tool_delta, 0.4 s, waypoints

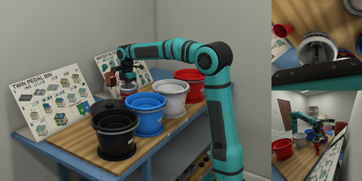R -67 611 1517, 0 100 0, 57 -1 -82, 12. Camera 722, -2 37 93, 100 4 0

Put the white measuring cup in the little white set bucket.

R500500508500500500503
